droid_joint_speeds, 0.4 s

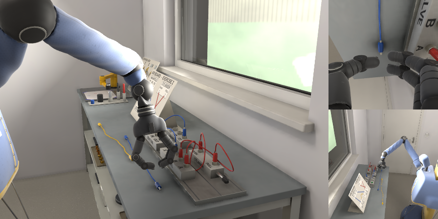R joints 138 34 -135 114 -76 16 153, 728 -328 70, 13 -29 -95, 99 7 11, 14, tips 0 -19 158, 15 17 160, -15 18 160. Torso joints 376. Base. Camera 573 -1284 538, 18 95 -27, 98 -19 -1

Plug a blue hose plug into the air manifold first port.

[-0.04, 0.01, 0.00, 0.02, 0.02, -0.05, 0.03, 0.87, 0.000, -0.013, 0.000, 0.000, 0.012, 0.000, 0.000, 0.012, 0.000, -0.001, 0.000, 0.000, 0.000]
